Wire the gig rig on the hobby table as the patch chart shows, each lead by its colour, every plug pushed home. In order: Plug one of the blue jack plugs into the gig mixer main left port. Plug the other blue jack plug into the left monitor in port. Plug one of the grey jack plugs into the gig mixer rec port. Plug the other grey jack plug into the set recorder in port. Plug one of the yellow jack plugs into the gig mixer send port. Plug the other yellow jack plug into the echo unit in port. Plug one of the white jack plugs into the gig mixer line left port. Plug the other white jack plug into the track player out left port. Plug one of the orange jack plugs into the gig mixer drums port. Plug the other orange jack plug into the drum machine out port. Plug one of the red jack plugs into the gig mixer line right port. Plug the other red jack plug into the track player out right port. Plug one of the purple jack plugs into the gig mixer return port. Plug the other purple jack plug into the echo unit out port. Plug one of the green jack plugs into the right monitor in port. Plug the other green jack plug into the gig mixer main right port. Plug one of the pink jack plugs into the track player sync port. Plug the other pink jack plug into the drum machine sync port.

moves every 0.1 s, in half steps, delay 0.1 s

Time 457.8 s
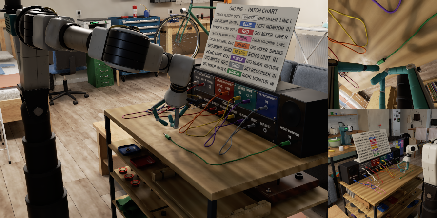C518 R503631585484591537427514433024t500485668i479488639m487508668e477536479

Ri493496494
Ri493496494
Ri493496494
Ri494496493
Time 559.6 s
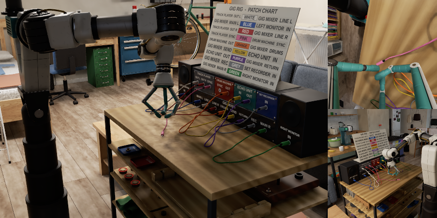C518 R498631605498595468594513532018t500485667i486492647m488507667e503526544

Ri492496491
Ri493496493
Ri493496494
Ri493496494
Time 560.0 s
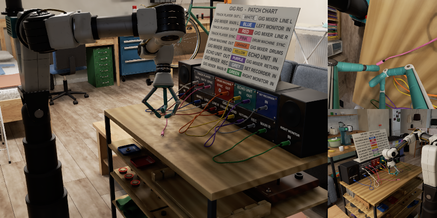C518 R498631605498595468594513532025t500485667i476486636m488507667e503526544

Ri493496494
R496508502i497498497
R498526501i497498497
R497546499500502500500i497498497
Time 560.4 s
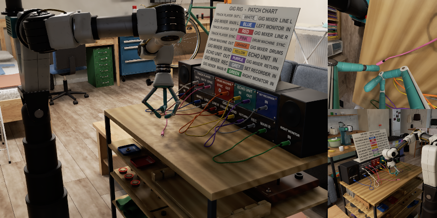C518 R498633605498595468594513532030t500485667i470483631m488507667e503527545

R499560498
R499562498i497498497
R498554496499502498500i497498497
R497540495i497498497
